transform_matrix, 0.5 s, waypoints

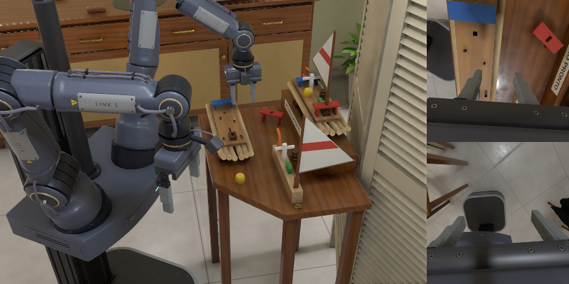R 407 -180 303, 0 0 -100, 0 -100 0, 110. L 301 432 151, 0 0 -100, 84 55 0, 52. Base. Camera 812 -841 990, -36 72 -59, 91 41 -4
right matrix: 1.000 0.000 -0.002 0.407 0.000 -1.000 -0.001 -0.180 -0.002 0.001 -1.000 0.303; gripper: 0.110
left matrix: -0.548 0.836 0.000 0.301 0.836 0.548 -0.001 0.432 -0.001 0.000 -1.000 0.151; gripper: 0.052
base: 0.000 0.000 0.000

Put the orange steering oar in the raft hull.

right matrix: 1.000 0.000 -0.001 0.408 0.000 -1.000 0.000 -0.180 -0.001 0.000 -1.000 0.303
left matrix: -0.548 0.836 0.001 0.452 0.836 0.548 -0.002 0.354 -0.002 0.000 -1.000 0.128; gripper: 0.026
